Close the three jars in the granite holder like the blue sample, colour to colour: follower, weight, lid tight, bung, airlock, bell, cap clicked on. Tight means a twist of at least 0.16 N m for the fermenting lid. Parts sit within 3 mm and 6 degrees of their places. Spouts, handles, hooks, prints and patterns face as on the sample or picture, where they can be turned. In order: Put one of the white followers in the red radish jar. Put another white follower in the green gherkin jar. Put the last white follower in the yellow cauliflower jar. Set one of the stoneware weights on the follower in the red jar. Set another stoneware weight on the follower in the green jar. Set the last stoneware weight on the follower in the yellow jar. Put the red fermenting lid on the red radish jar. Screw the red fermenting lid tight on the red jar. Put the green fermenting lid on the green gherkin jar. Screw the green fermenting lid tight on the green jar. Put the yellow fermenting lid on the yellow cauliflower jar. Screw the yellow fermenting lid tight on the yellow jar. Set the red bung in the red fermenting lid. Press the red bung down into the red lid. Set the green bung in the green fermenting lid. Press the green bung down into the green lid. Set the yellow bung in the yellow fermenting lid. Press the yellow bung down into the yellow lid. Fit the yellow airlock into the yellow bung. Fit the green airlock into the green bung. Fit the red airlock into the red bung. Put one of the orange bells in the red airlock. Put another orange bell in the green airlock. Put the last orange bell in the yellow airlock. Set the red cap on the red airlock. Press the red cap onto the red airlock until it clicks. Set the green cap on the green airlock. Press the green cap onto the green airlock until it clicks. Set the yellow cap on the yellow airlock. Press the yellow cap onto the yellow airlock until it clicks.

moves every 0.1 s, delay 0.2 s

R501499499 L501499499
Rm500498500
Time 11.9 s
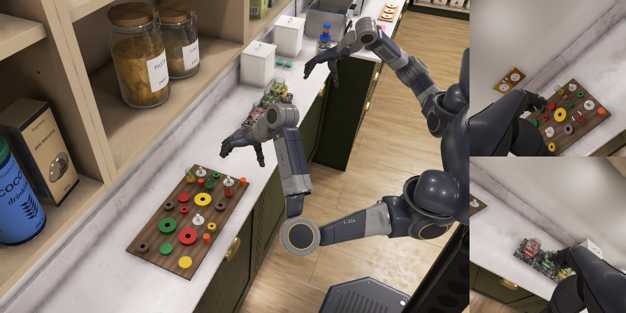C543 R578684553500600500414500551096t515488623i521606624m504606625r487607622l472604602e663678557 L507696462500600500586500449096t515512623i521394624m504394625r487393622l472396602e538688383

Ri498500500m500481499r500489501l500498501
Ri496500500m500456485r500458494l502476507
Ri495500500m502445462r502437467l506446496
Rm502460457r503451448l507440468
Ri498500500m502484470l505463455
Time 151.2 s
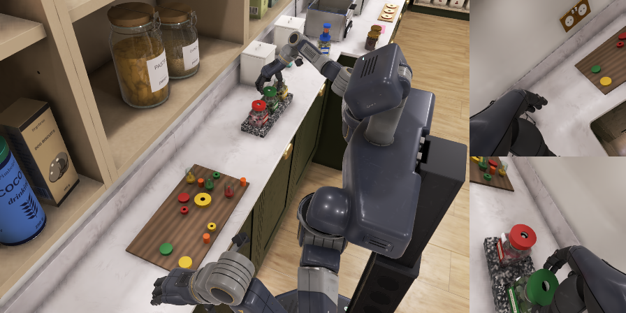C543 R537727603500600500402500480056t515510624i524581625m506582626r490540566l479539560e602684548 L474696347500600500590500456096t515512623i521394624m504394625r487393622l472396602e537705310

R501500500500508500500t501505500i499498500m500498499r500500499l500500499e512500498
R501500500500519500500t501510499i499496500m500496499r500500497l500500497
R502500499500530500500t501513499i500495500l501500497
R502500499501539500500m500496499r500500497e540499491
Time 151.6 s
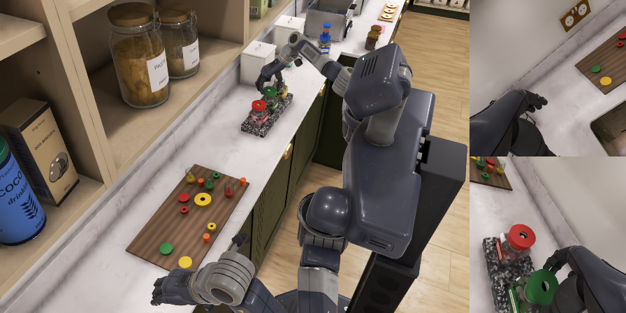C543 R537727603501600500400500493054t515511624i524581625m506581625r490540565l479539558e608684547 L474696347500600500590500456096t515512623i521394624m504394625r487393622l472396602e537705310

R501500499501542501500t501512499i499492499m500494499r500500497l501501497
R500500498500541501500m500493499
R500500499499540500500r500500497l500500498
R500500499499539500500r500500497l500500498e502486500 Le500499500
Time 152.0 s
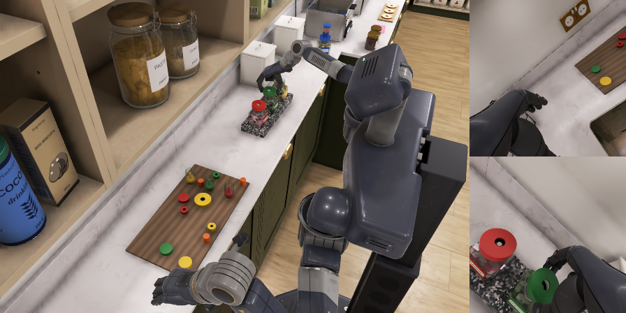C543 R537727603500600501411500545053t514513624i524581625m507581625r490540561l479540555e622682544 L474696347500600500590500456096t515512623i521394624m504394625r487393622l472396602e537705310

R501500499500539500500e493503502
R501500499500541500500e484510505
R500500499500546500500t503512499r499501498l500501498
R500500499500549500500
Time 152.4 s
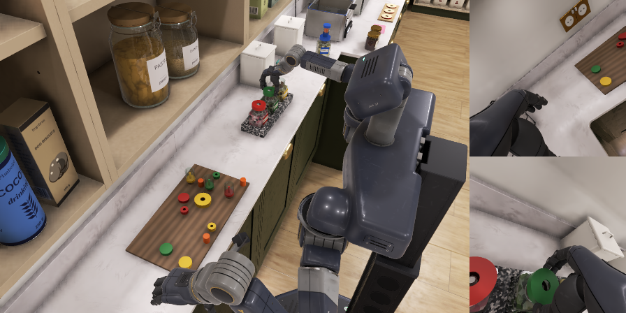C543 R537727603500600500452500587053t514512624i524580625m507581625r491540558l479540553e619681544 L474696347500600500590500456096t515512623i521394624m504394625r487393622l472396602e537705310

R500499499500549500500e458491509
R500499499500544500500m499494499r500501499l500501499
R500499499500535499500
R500499499499523499500
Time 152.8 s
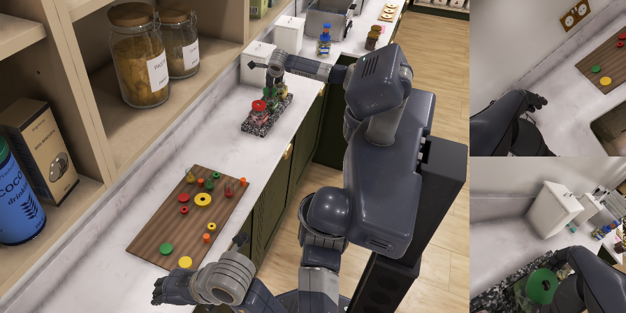C543 R537727603499600500521500598053t515512624i524580625m507580625r490541557l479541551e604678548 L474696347500600500590500456096t515512623i521394624m504394625r487393622l472396602e537705310

R501499499499511500500t502512499r500502499
hold
hold
hold
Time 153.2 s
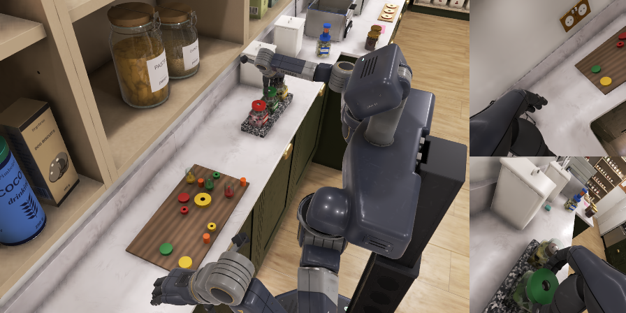C543 R537727603500600500548500588053t515512624i523580625m506580625r490543556l478542551e597679548 L474696347500600500590500456096t515512623i521394624m504394625r487393622l472396602e537705310

Rt501506500i500496500m500497500
Rt499500500i500499500m500499500
Rt500498500i500501500m500501500
R500499499500498500500t500497500i500503500m500503500
R500499499500488500500t500497500i500504500m500504500e510498500
R501500499500477500500t500495500i500506500m500507500r500498502l500499501
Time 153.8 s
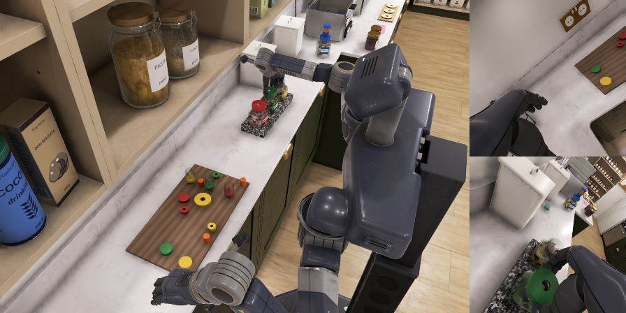C543 R537727603500600500547500588056t514510624i524582625m506582626r490543555l478542550e597678548 L474696347500600500590500456096t515512623i521394624m504394625r487393622l472396602e537705310

R502500499500465500500r500497504l500499503e534500497
R502500499500456501500m500503500r500498506l501498506
R502499499500452501500l500500504
R501499500500452501500t501500500m501500500r500500502l500500502e532511491
